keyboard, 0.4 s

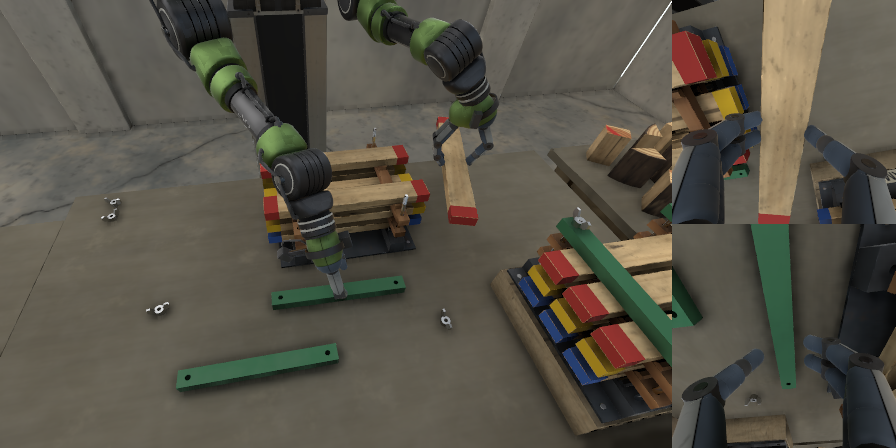R 21 564 351, 25 97 5, -16 -1 99, 43, tips 0 -31 145, 12 30 147, -12 29 147. L 282 455 604, 0 100 0, 99 0 -13, 44, tips 0 30 144, 12 -31 146, -12 -31 146. Base. Camera 629, 2 75 66, 100 -3 0

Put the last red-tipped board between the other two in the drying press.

R> a1 L> a56 r33 s4 e15 x15
